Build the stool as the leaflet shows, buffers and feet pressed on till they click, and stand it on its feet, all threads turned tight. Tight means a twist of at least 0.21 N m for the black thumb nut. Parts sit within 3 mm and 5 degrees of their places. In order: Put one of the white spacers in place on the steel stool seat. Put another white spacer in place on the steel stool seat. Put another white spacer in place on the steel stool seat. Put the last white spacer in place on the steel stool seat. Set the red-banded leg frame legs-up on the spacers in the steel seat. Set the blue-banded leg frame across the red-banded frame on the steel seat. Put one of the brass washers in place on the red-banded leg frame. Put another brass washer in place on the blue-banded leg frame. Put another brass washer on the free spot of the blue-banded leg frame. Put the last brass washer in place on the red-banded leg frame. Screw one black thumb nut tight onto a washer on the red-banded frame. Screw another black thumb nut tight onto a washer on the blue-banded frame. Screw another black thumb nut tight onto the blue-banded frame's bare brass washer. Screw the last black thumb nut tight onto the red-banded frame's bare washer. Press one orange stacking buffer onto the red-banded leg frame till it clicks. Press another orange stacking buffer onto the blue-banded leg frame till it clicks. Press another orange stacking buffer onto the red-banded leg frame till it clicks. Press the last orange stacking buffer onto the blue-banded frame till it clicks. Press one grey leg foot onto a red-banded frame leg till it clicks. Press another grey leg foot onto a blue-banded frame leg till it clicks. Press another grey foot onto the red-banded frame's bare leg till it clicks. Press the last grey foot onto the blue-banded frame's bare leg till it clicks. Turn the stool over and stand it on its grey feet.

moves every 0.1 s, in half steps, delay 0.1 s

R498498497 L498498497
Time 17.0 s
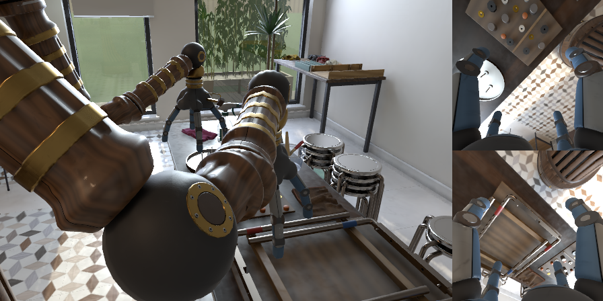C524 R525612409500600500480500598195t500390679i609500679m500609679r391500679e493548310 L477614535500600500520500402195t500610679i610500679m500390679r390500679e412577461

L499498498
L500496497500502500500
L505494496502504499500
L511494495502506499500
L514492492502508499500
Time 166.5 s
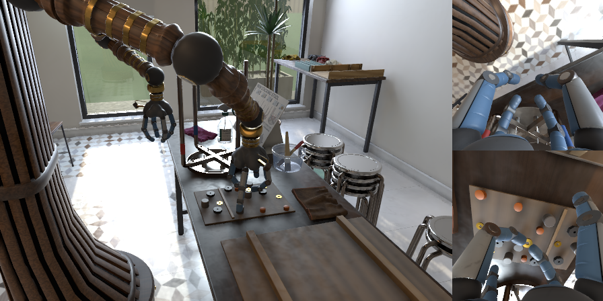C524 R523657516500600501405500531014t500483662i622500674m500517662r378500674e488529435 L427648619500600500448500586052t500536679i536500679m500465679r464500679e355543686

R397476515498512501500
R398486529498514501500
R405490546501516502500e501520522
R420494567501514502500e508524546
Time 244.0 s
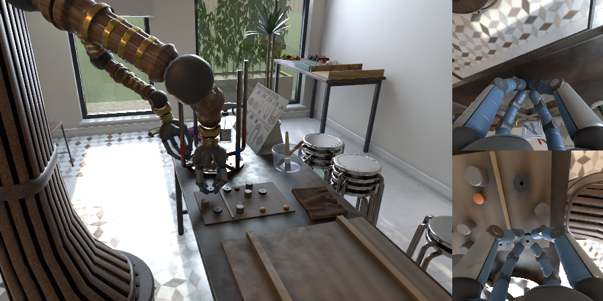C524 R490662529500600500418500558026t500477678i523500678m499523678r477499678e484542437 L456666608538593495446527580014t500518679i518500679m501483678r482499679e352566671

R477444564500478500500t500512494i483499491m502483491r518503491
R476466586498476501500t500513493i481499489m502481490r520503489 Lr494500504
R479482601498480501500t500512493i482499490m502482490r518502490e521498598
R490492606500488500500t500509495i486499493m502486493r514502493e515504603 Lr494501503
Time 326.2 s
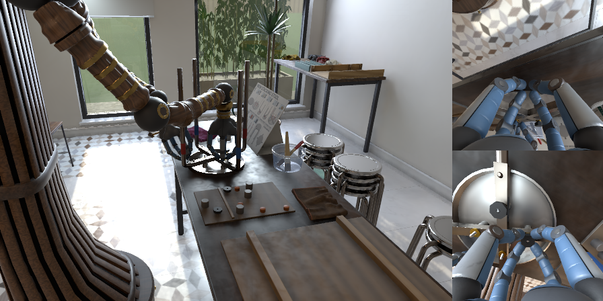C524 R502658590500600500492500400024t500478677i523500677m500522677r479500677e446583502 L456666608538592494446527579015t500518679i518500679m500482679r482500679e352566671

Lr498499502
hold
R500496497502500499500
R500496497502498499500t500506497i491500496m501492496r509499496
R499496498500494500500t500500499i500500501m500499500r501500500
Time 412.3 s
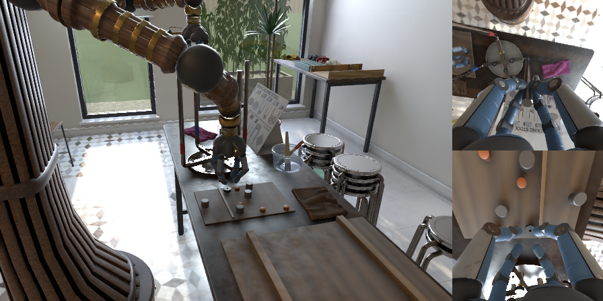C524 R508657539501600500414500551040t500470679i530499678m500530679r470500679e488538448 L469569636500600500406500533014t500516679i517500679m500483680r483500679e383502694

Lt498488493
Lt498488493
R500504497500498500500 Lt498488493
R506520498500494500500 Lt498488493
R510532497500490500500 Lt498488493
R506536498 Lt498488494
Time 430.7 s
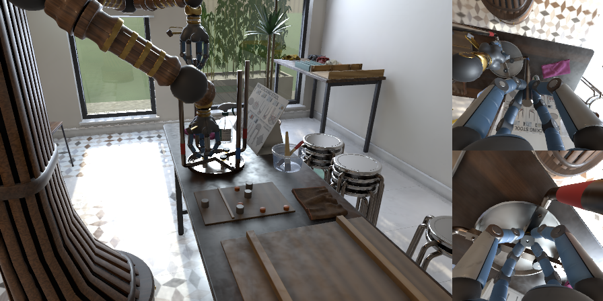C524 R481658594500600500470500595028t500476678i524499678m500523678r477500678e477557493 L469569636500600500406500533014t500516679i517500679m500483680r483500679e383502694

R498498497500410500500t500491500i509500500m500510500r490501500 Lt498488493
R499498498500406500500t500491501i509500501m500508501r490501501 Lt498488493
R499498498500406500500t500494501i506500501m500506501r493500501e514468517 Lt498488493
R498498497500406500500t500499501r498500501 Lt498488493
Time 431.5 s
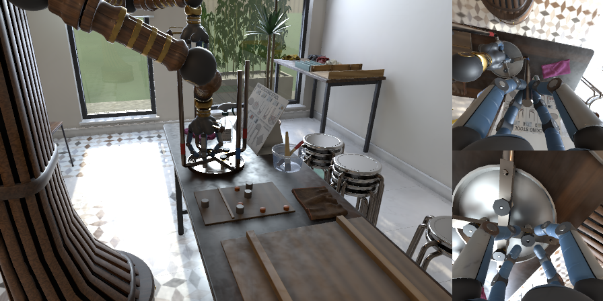C524 R481658594500600500401500488047t500467679i534500679m500533678r466500679e483544498 L469569636500600500406500533014t500516679i517500679m500483680r483500679e383502694

R498498497500406500500e506478518 Lt498488494
R498498497500406500500 Lt498488494
R499498498500406500500 Lt498488493
R499498498500408500500e503480515 Lt498488493
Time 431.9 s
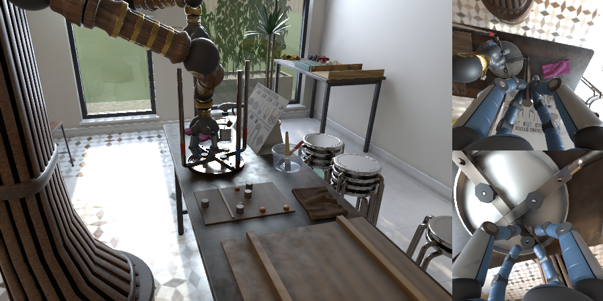C524 R481658593500600500434500425047t500467679i534500679m500533678r466500679e485539500 L469569636500600500406500533014t500516679i517500679m500483680r483500679e383502694

R499498498501432502500 Lt498488493
R499498498501470502500 Lt498488493
Lt498488493
Lt498488493
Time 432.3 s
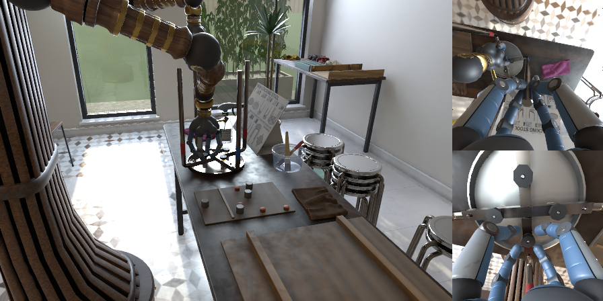C524 R481658594499600500478500402047t500467679i534500679m500533678r466500679e486536502 L469569636500600500406500533014t500516679i517500679m500483680r483500679e383502694

Rt500501500r501500500 Lt498488493
R498498497500504500500t500507500i495500501m500495501r506500500 Lt498488493
R498498497500508500500t500512500i489500501m500489501r512500500 Lt498488493
R498498497502514499500t500511500i488500500m500488500r512500500 Lt498488494
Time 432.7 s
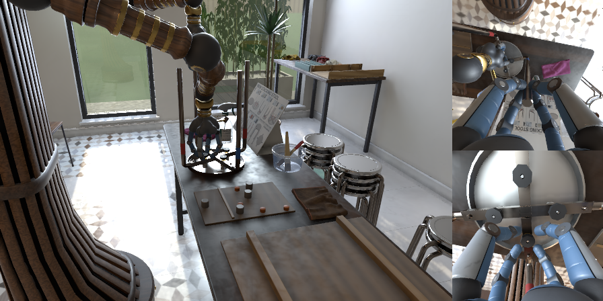C524 R481658593499600500476500403040t500471679i531500679m500531679r470500679e486536502 L469569636500600500406500533014t500516679i517500679m500483680r483500679e383502694

R499498498502524499500i493500499m500493499r506500499 Lt498488494
R499498498500548500500t500503498i497500498e495508504 Lt498488493
R499498498500574500500t500508495i489500494m499489494r510500494 Lt498488493
R498498497500590500500t500513492i482500490m499481489r518499490 Lt498488493
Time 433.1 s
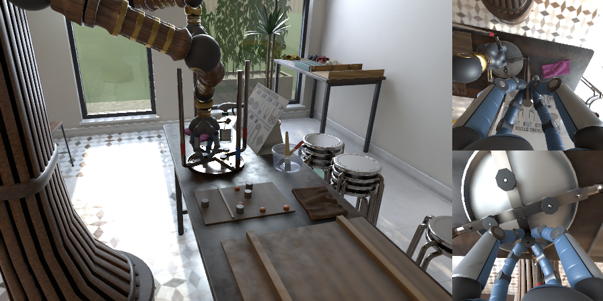C524 R481658594499600500449500414027t500478679i524500679m501524680r477500679e486537501 L469569636500600500406500533014t500516679i517500679m500483680r483500679e383502694

R498498497500594500500t500515492i479500488m498477486r521499488e491524494 Lt498488493
R498498497500594500500t500514492i480501489m498478487 Lt498488493
R497496500500594500500m498479488 Lt498488493m499517490
R497496500500594500500r519499489e488524497 Lt498488493
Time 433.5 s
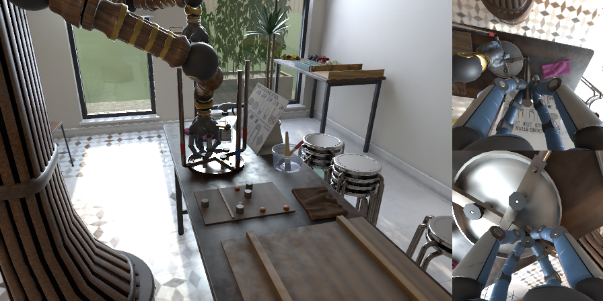C524 R481658593500600501405500470024t500479678i522499678m501522678r478500678e484542498 L469569636500600500406500533014t500516679i517500679m500483680r483500679e383502694

R498496497500594500500 Lt498488493
R499496498500594500500 Lt498488493i487499493
R497496500500594500500e486526498 Lt498488493
R497496500500594500500 Lt498488494
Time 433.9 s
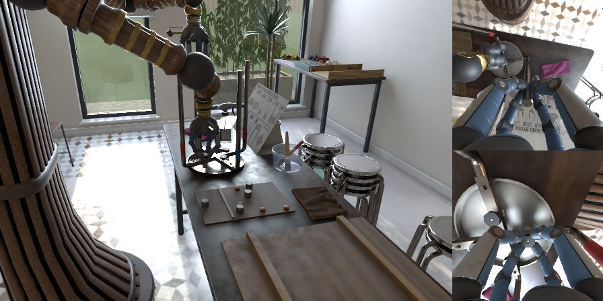C524 R481658593500600500413500550024t500479678i522499678m501523678r479500678e481550495 L469569636500600500406500533014t500516679i517500679m500483680r483500679e383502694

R497496500500594500500 Lt498488494
R497496500500594500500i481502489m497479488e483526497 Lt498488493
R497496500502594499500 Lt498488493
R497496500502568499500 Lt498488493
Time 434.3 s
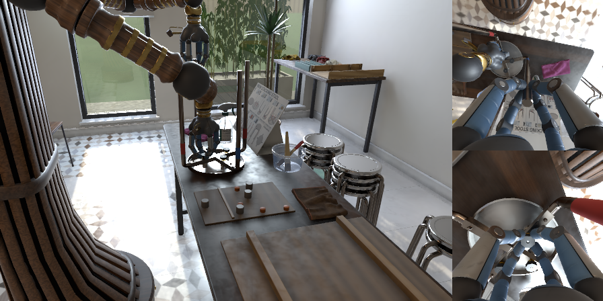C524 R481658593500600500460500592024t500479678i522500678m501522678r479500678e478555494 L469569636500600500406500533014t500516679i517500679m500483680r483500679e383502694

R499496498500530500500 Lt498488493
Lt498488493
Lt498488493
Ri482502491m497480489r518499490 Lt498488493
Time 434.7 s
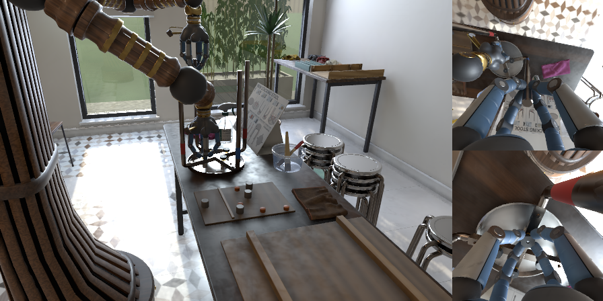C524 R481658593500600500482500598024t500479678i522500678m501522678r478500678e476558493 L469569636500600500406500533014t500516679i517500679m500483680r483500679e383502694

R500496500502496499500t500507497i491501496m499490495r509500496 Lt498488493
R500496500502492499500t500499500i500499500m501500500r500501500 Lt498488494
R499496498500486500500i501500500m500501500r499500500 Lt498487493i486500492m498518490r519500489
R499496498500476500500t500499499i501500499m500502499r499500499 Lt498485492i484500491m498521489r521500488
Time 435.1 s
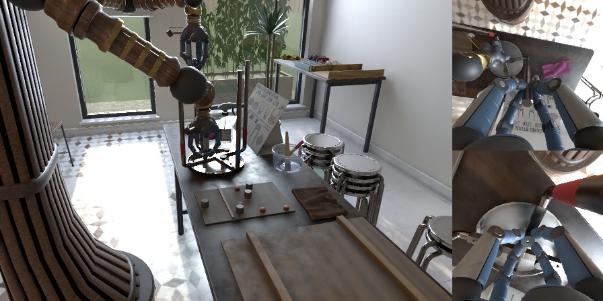C524 R481658593501600500476500597027t500477679i524499679m501524679r477499679e476558493 L469569636500600500406500533014t500516679i517500679m500483680r483500679e383502694

R499498498500452500500t500499499i501500499m500502499r498500499e513478511 Lt498487493i486500492m498518490r519500489
R499498498500424500500t500498500i503500500m500503500r497501500 Lt498488493i487500493r518500490
R499498498500410500500t500490500i510500500m500509500r490501500 Lt498488493m499517490
R499498498501406502500t500489500i511500500m500508501r491501501e515470514 Lt498488493
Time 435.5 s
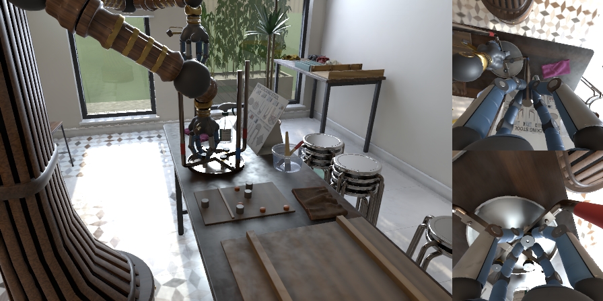C524 R481658594501600500437501578033t500474679i526500678m501526678r474500678e479554494 L469569636500600500406500533013t500516679i517500679m500483680r483500679e383502694

R499498498501406502500t500493500i507500501r494500501 Lt498488493
R498498497500406500500i502500501 Lt498488493
R498498497500406500500t500501500e512470516 Lt498488493
R500496497500406500500 Lt498488493
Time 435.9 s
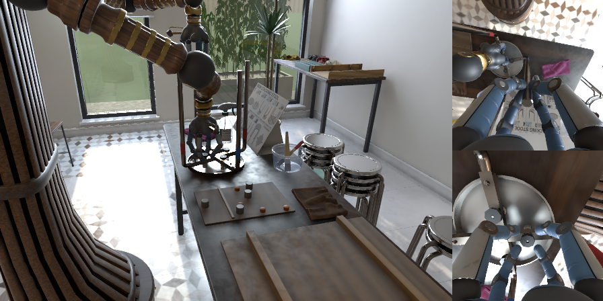C524 R481658594500600500401500516048t500465679i535500679m501533679r467500679e482548496 L469569636500600500406500533014t500516679i517500679m500483680r483500679e383502694

R500496497500406500500m499500500 Lt498488493
R498498497500406500500e507476517 Lt498488493
R498498497501406502500 Lt498488493
R499498498501406502500 Lt498488493
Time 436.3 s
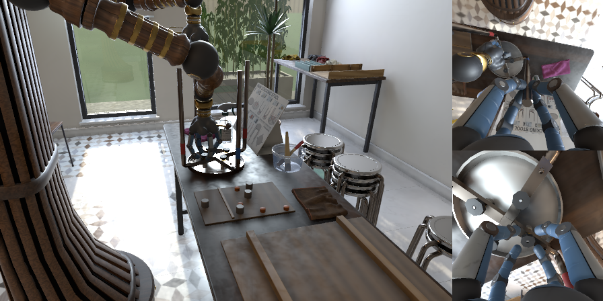C524 R481658593500600500416500446048t500466679i534500679m500533679r467500679e484541499 L469569636500600500406500533014t500516679i517500679m500483680r483500679e383502694

R499498498500406500500e503480515 Lt498488493
R499498498502408499500 Lt498488493i487499493
R499498498500432500500e502484513 Lt498488493
R498498497500470500500 Lt498488494
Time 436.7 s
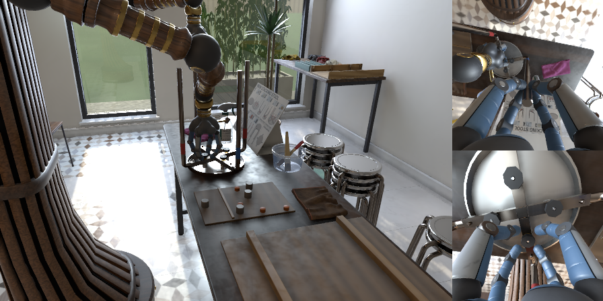C524 R481658594499600500471500404048t500466679i534500679m500533679r467500679e486537502 L469569636500600500406500533014t500516679i517500679m500483680r483500679e383502694

Lt498488494
Lt498488494
Ri499500500m500499500 Lt498488493
R498498497500504500500t500506500i494500500m500494500r506500500 Lt498488493
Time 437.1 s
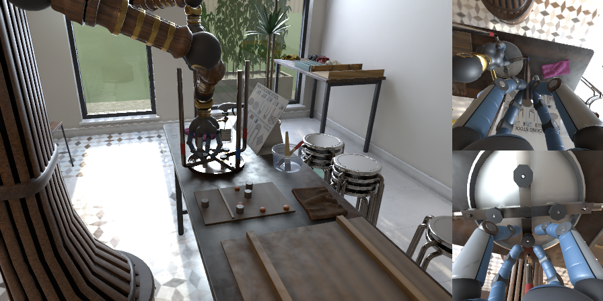C524 R481658594500600500478500403047t500466679i534500679m500533679r467500679e486535502 L469569636500600500406500533014t500516679i517500679m500483680r483500679e383502694

R498498497500506500500t500511500i488500500m500488500r512500500 Lt498488493
R499498498500514500500t500512500i488500500m500488500r512500500 Lt498488493
R499498498500526500500t500502499i496500498m500496498r504500498 Lt498488493
R499498498500548500500t500505497i490500495m500490495r509500495 Lt498488493
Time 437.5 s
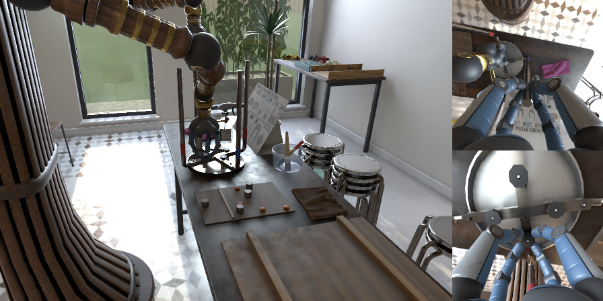C524 R481658594499600500469500405028t500477679i524500680m500524680r476500680e486536502 L469569636500600500406500533014t500516679i517500679m500483680r483500679e383502694

R499500498500574500500t500511493i483501490m500482489r517500490e492516496 Lt498488493
R499498498502590499500t500513493i479500489m500479488r520500489 Lt498488493
R499498498502594499500 Lt498488493
R499496498500594500500i481502489m498480489r518499490e491522494 Lt498488493
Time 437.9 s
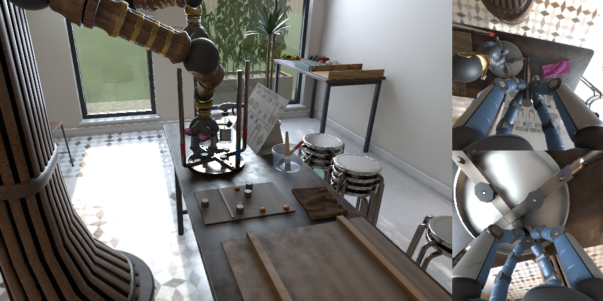C524 R481658593500600501422500438024t500478677i522499678m501522677r479501677e485539500 L469569636500600500406500533014t500516679i517500679m500483680r483500679e383502694

R499496498500594500500r518498490 Lt498488494i487500493
R499496498500594500500 Lt498488493
R499496498500594500500e489524495 Lt498488493
R499496498500594500500 Lt498488493
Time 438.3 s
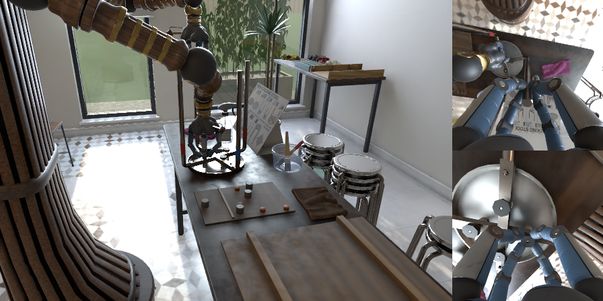C524 R481658593500600500400500506024t500478677i522499677m501522677r479501677e483545497 L469569636500600500406500533014t500516679i517500679m500483680r483500679e383502694

R499496498500594500500 Lt498488493
R499496498500594500500e485526496 Lt498488493
R498496497499594498500 Lt498488493
R499496498499594498500 Lt498488493
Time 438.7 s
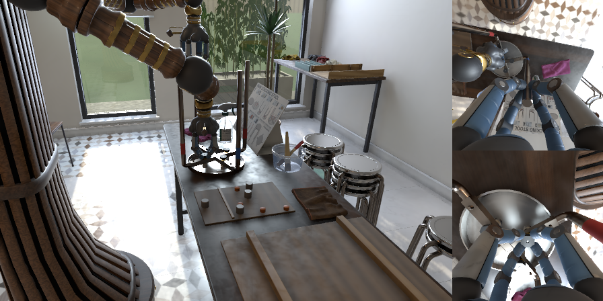C524 R481658593500600500437500577024t500478677i522499677m501522677r479500677e479553495 L469569636500600500406500533014t500516679i517500679m500483680r483500679e383502694

R499496498500594500500e480528497 Lt498488493
R498496497502568499500 Lt498488493
R499496498502528499500i481503489m498481489 Lt498488493
R499496498500506500500 Lt498488493
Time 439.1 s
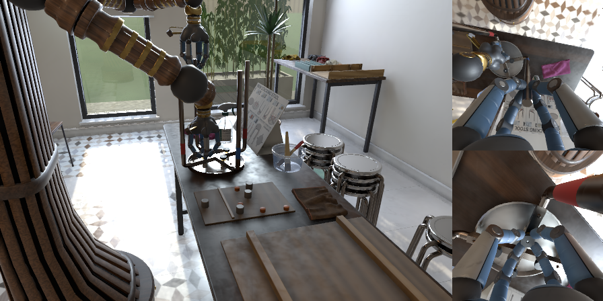C524 R481658593501600500480500598024t500478677i522499677m501522677r479500677e477557493 L469569636500600500406500533014t500516679i517500679m500483680r483500679e383502694

Lt498488493
Lt498488493
Lt498488493
Rt500508496i486503493m498487493r513499493 Lt498488493
R499496498500496500500t500502499i496501498m499496498r504500498 Lt498488493
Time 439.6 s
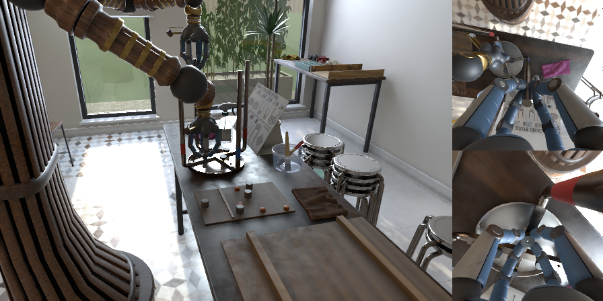C524 R481658593500600500481500598024t500478677i522499677m501522677r479500677e476557493 L469569636500600500406500533014t500516679i517500679m500483680r483500679e383502694

R499496498500490500500t500499500i501500500m500501500r499500500 Lt498488493
R499496498502480499500t500499500i501500500m500501500r499500500 Lt498488493
R498498497502466499500t500499500i501500500m500502500r499500500 Lt498488493
R498498497500440500500t500498499i502500499r498501499e514478512 Lt498488493
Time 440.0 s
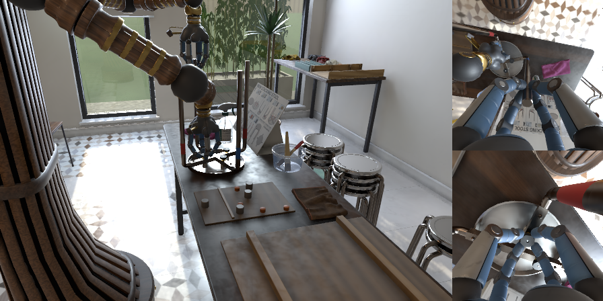C524 R481658593501600500465500594029t500475678i525499678m500524678r476500678e477556493 L469569636500600500406500533014t500516679i517500679m500483680r483500679e383502694

R499498498500416500500t500493500i507500500m500508500r493501500 Lt498488493
R499498498500406500500t500491500i509500500m500510500r490501500 Lt498488493m499517491r519501489
R498498497500406500500t500494501m500508501r492500501e514468517 Lt498488493
R498498497500406500500i504501501m500504501 Lt498488493
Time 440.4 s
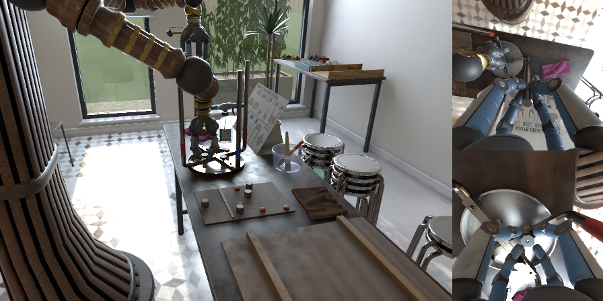C524 R481658594501600500418500558044t500468678i531499678m500532678r469500678e480551495 L469569636500600500406500533014t500516679i517500679m500483680r483500679e383502694

R500496497500406500500 Lt498488494
R499498498500406500500t500500501r500500501e510474517 Lt498488494
R499498498500406500500 Lt498488494
R500498497500406500500 Lt498488493
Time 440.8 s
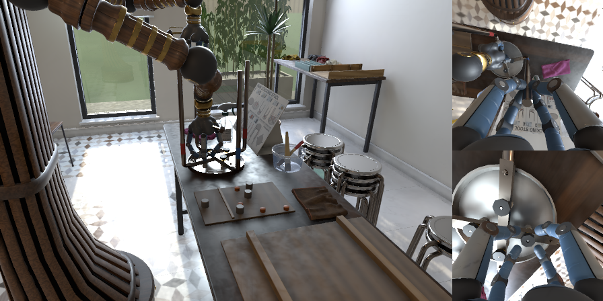C524 R481658594500600501401500488047t500467679i534500679m500534679r466500679e483545497 L469569636500600500406500533014t500516679i517500679m500483680r483500679e383502694

R498498497500408500500e507476517 Lt498488493
R498498497500406500500 Lt498488493
R499496498500406500500 Lt498488493
R499496498500406500500e503480518 Lt498488493
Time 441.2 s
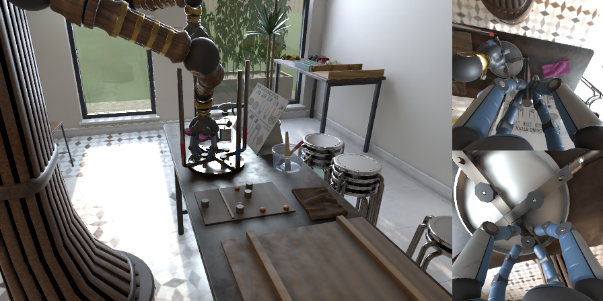C524 R481658594500600500441500419047t500467679i534500679m500534679r466500679e485538501 L469569636500600500406500533014t500516679i517500679m500483680r483500679e383502694

R498498497500416500500 Lt498488493
R498498497500452500500 L498498497t498488493
Lt498488494
R499498498501498502500 Lt498488494
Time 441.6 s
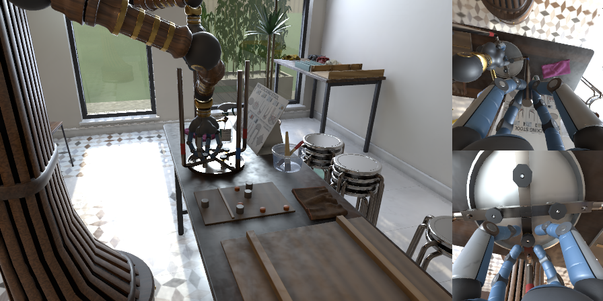C524 R481658593500600500477500403047t500467679i534500679m500534679r466500679e486536502 L469569636500600500406500533014t500516679i517500679m500483680r483500679e383502694

Lt498488493
Lt498488493
R498498497500502500500t500504500i497500500m500497500r504500500 Lt498488493
R498498497500506500500t500509500i491500500m500491500r509500500 Lt498488493
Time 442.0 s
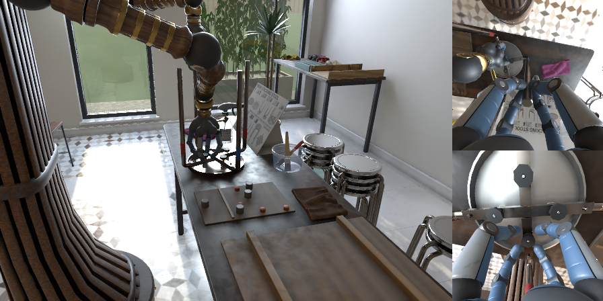C524 R481658594499600500478500403047t500467679i534500679m500534679r467500679e486536502 L469569636500600500406500533014t500516679i517500679m500483680r483500679e383502694

R499500498500510500500t500513500i488500500m500488500r512500500 Lt498488493
R499500498500518500500t500506500i489500500m500489500r506500500 Lt498488493
R499498498500534500500t500505500i494500500m500494500r506500500e498504504 Lt498488494
R498498497499562498500t500505497i495500497m500494497r506500497 Lt498488494
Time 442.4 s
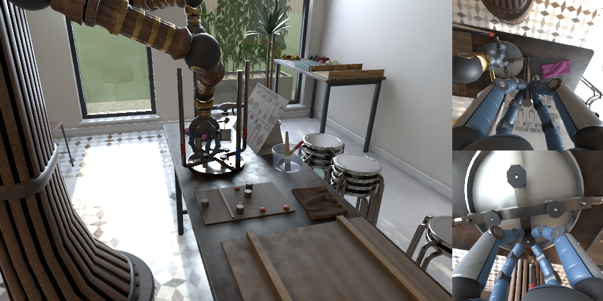C524 R481658594499600500466500406028t500477680i524500680m500524680r476500680e486537502 L469569636500600500406500533014t500516679i517500679m500483680r483500679e383502694

R498498497499584498500t500511494i487500492m499487492r514499492 Lt498488493
R499498498500592500500t500515491i480501488m499480487r520499488e490524490 Lt498488493
R499496498502594499500t500516491i479501488m498479487r520499488 Lt498488493r518500490
R498496497502594499500t500515492e491522491 Lt498488493
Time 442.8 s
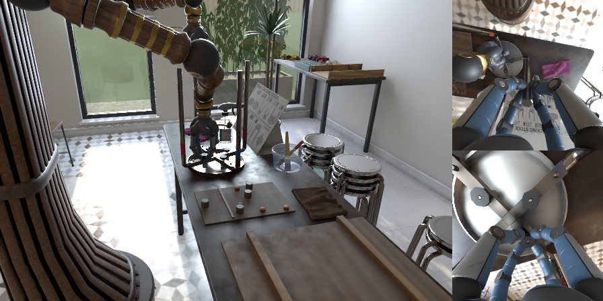C524 R481658594500600500412500453024t500479678i522499678m501523678r479501678e484541499 L469569636500600500406500533014t500516679i517500679m500483680r483500679e383502694

R498494497500594500500 Lt498488493
R499494498500594500500m498480489r519498489 Lt498488493
R497494500500594500500e488524494 Lt498488494
R498494497500594500500 Lt498488494
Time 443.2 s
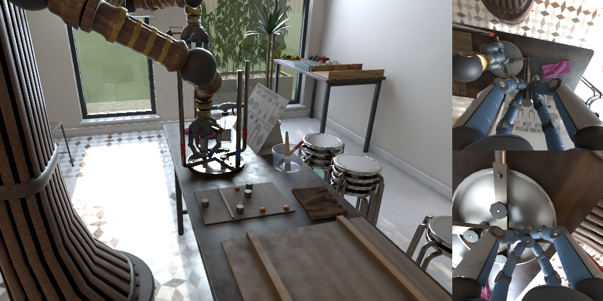C524 R481658593500600500401500515024t500479678i522499678m501522678r479501678e483546497 L469569636500600500406500533014t500516679i517500679m500483680r483500679e383502694

R496494498500594500500e486526495 Lt498488493
R497494500500594500500 Lt498488493
R497494500500594500500e483526497 Lt498488493
R497494500502594499500 Lt498488493
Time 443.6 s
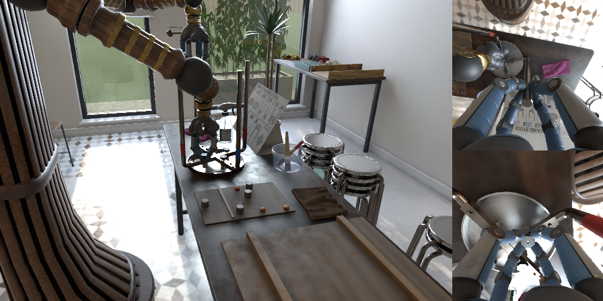C524 R481658593500600500444500583024t500479679i522499678m501522678r479501678e479553494 L469569636500600500406500533014t500516679i517500679m500483680r483500679e383502694

R497494500502586499500 Lt498488493
R499494498500550500500i480502489m497480489 Lt498488493
Lt498486492i485500491m498520489r520500488
Lt498488493i487500493m499517490r518500489
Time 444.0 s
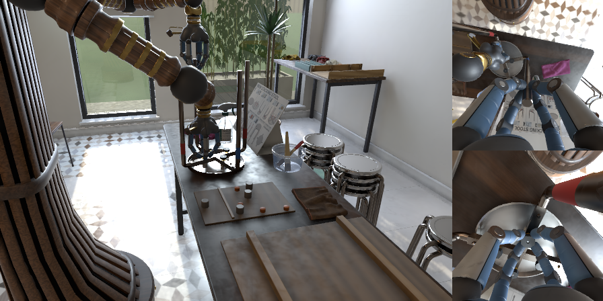C524 R481658593500600499481501598024t500479679i522500678m501522678r479500678e476558493 L469569636500600500406500533014t500516679i517500679m500483680r483500679e383502694

R499494498502500499500 Lt498488493
Lt498488493
Lt498488493
Rt500511494i486502492m498486492r514498493 Lt498488493m499517491
R497494500500496500500t500503498i496500498m500496498r504499498 Lt498487493i486499492m498518490r519500489
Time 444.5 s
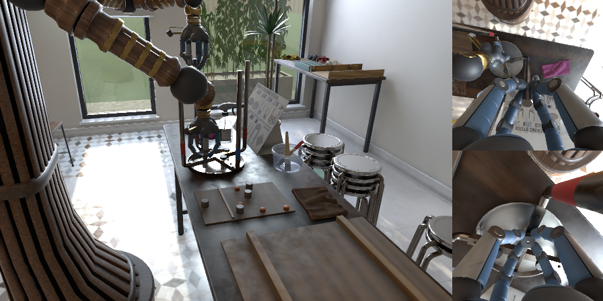C524 R481658593501600500481500598024t500479679i522500678m500522678r479500678e476558493 L469569636500600500406500533014t500516679i517500679m500483680r483500679e383502694

R497494500500490500500t500499500i501500500m500501500r499500500 Lt498488493i487499493m499517491r518500490
R499496498500480500500t500499500i501500500m500501500r499500500e507486507 Lt498487493i486500492m499518490r519500489
R499496498500466500500t500499500i502500500m500502500r499501500 Lt498488493i487500493m499517491r518500490
R499496498501438502500t500499499m500502499r498501499 Lt498488493
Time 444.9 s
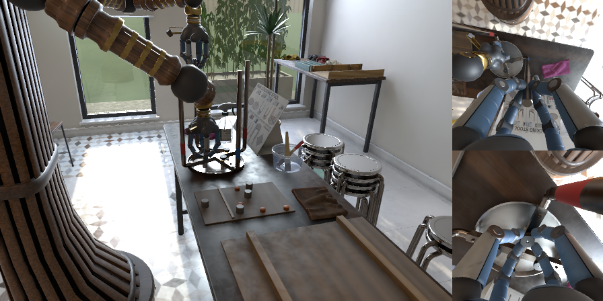C524 R481658593501600500473501596028t500476679i524500679m500524679r476500679e477556494 L469569636500600500406500533014t500516679i517500679m500482680r483500679e383502694

R498498497501416502500t500494499i506500499m500506500r494501499e515472511 Lt498488493
R498498497500408500500t500490499i509500500m500509501r489501500 Lt498488493
R500498497500406500500m500507501r492500501 Lt498488493
R499498498500406500500t500496501i504500501e512470516 Lt498488493
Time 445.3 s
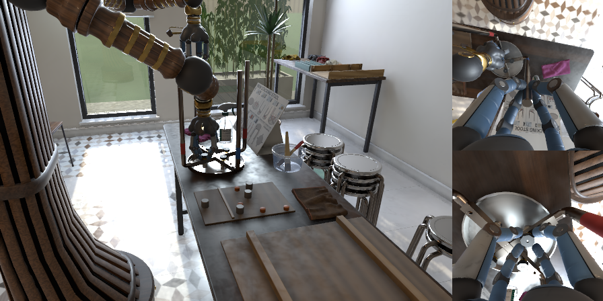C524 R481658594500600500424500566040t500470678i530500678m500529678r471501678e480551495 L469569636500600500406500533014t500516679i517500679m500482680r483500679e383502694

R499498498500406500500 Lt498488493
R499498498500406500500t500501500m500501500 Lt498488493
R499498496500406500500e511474515 Lt498488493
R499496496501406502500 Lt498488494
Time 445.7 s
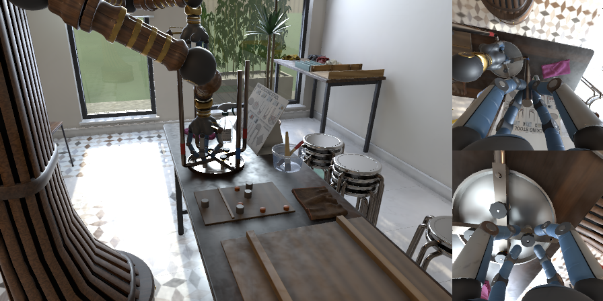C524 R481658594500600500401500489048t500466679i534500679m500533679r467500679e484543499 L469569636500600500406500533014t500516679i517500679m500482680r483500679e383502694

R499498498501406502500 Lt498488494
R499498498500406500500e504478519 Lt498488493
R498498497500406500500 Lt498488493
R498496497500406500500e503480515 Lt498488493
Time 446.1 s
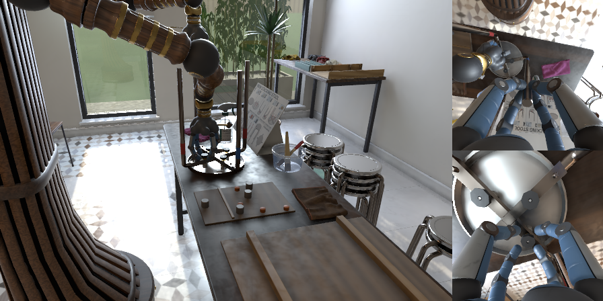C524 R481658594500600500434500425048t500466679i534500679m500534679r467500679e485538501 L469569636500600500406500533014t500516679i517500679m500482680r483500679e383502694

R498498497500416500500 Lt498488493
R499498498501452502500 Lt498488493
R499498498501486502500 Lt498488493
Lt498488493
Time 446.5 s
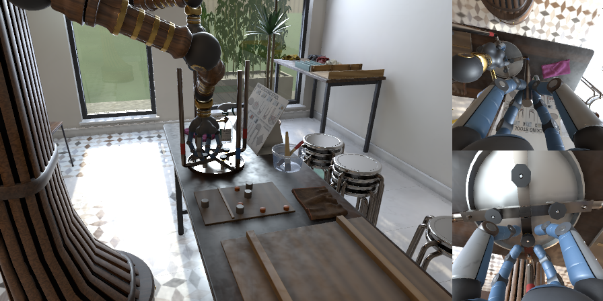C524 R481658594499600500477500403048t500466679i534500679m500534679r467500679e486536502 L469569636500600500406500533014t500516679i517500679m500482680r483500679e383502694

Lt498488493
Rt500503500i496500500m500496500r503500500 Lt498488493
R498498497502504499500t500509500i490500500m500491500r509500500 Lt498488494
R499498498502510499500t500512500i487500500m500488500r512500500 Lt498488494r518501490
R500500497500520500500t500504500i497500499m500497499r503500499e497502507 Lt498488493
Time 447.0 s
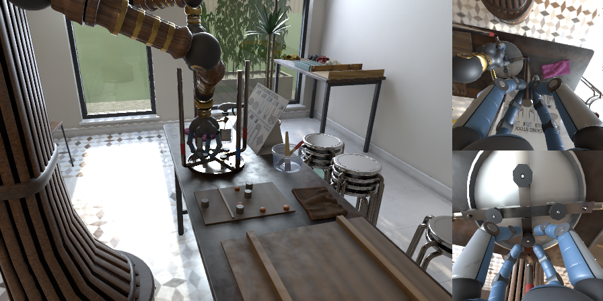C524 R481658594499600501475500403036t500472679i528500680m500528679r472500679e486536502 L469569636500600500406500533014t500516679i517500679m500482680r483500679e383502694

R500500497500534500500t500504498i491500496m500491496r508500496 Lt498488493
R499498498500560500500t500508495i485501492m500485492r514500492 Lt498488493
R498498497500584500500t500514492i478500488m500478488r521500488e492520496 Lt498488493
R499496498500592500500i480501489m499480489r519499490 Lt498488493
